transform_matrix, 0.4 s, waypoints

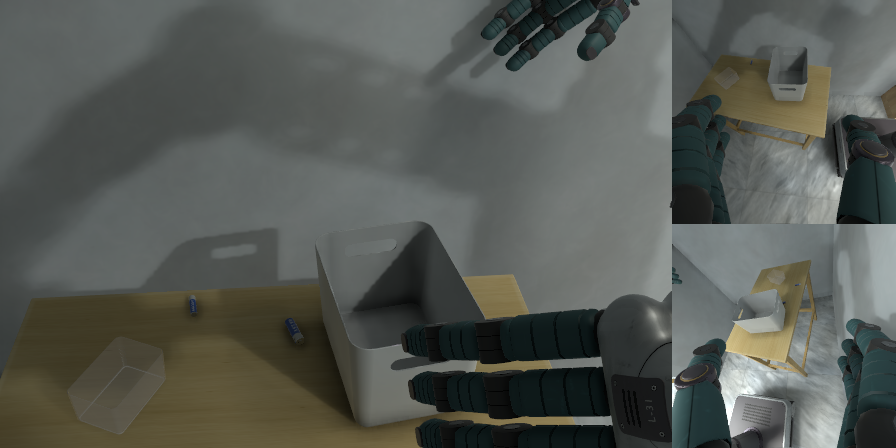R 450 -519 351, 77 29 -56, 11 -93 -34, 202, tips 0 -119 232, 37 116 235, 0 116 235, -37 116 235. L 750 136 363, 11 -76 -64, -99 -8 -7, 202, tips 0 120 232, 37 -117 234, 0 -117 234, -37 -117 234. Camera 1027 523 810, -18 -80 -57, -97 23 -1
right matrix: 0.624 0.109 0.774 0.450 -0.201 -0.935 0.294 -0.519 0.755 -0.339 -0.561 0.351; gripper: 0.202; thumb: 0.000 -0.119 0.232; index: 0.037 0.116 0.235; middle: 0.000 0.116 0.235; ring: -0.037 0.116 0.235
left matrix: -0.003 -0.994 0.108 0.750 -0.640 -0.081 -0.764 0.136 0.769 -0.071 -0.636 0.363; gripper: 0.202; thumb: 0.000 0.120 0.232; index: 0.037 -0.117 0.234; middle: 0.000 -0.117 0.234; ring: -0.037 -0.117 0.234

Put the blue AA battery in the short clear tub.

right matrix: 0.624 0.109 0.774 0.450 -0.201 -0.935 0.294 -0.519 0.755 -0.339 -0.561 0.343
left matrix: -0.003 -0.994 0.108 0.750 -0.640 -0.081 -0.764 0.136 0.769 -0.071 -0.636 0.355
